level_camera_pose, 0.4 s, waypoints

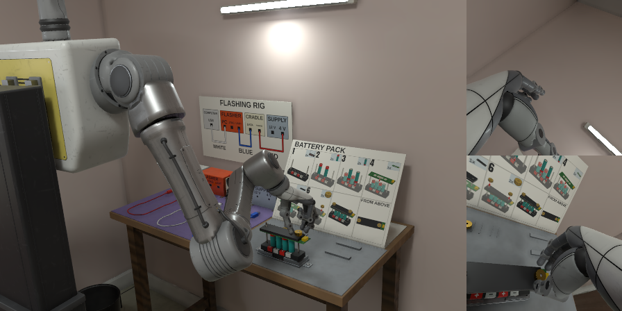R 155 553 1167, 1 100 -2, 93 0 35, 25, tips 15 30 134, 26 71 135, 6 72 135, -11 46 62. L -432 54 1621, 92 -17 35, 39 36 -84, 104, tips 9 10 133, 25 -112 135, 7 -113 135, -11 -113 131. Base. Camera 662, -2 27 96, 100 6 0
R539638542501600498593500535025t500500500i500500500m500500500r500500500 L392513655592483535539536416104t500500500i500500500m500500500r500500500 B500500500

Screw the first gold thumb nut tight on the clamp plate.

R539638542501600499528500596026t500499500i500501501m500499500r500498509 L392513655592483536539536416104
